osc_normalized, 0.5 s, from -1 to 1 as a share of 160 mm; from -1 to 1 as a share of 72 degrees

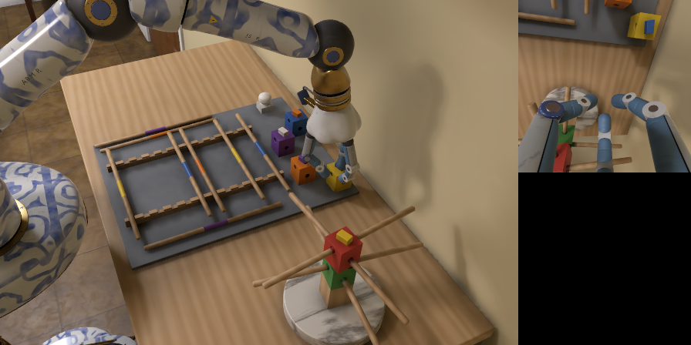R 673 -139 175, 12 -8 -99, 91 -39 14, 22, tips 0 -19 147, 16 10 147, -17 10 147. Base. Camera 272 -706 807, 29 67 -68, 92 -40 0

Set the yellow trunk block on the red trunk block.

[0.260, 0.252, -0.160, 0.053, -0.108, -0.455, 0.69, 0.000, 0.000, 0.000, 0.000, 0.000, 0.000, 0.000, 0.000, 0.000, 0.000, 0.000, 0.000]
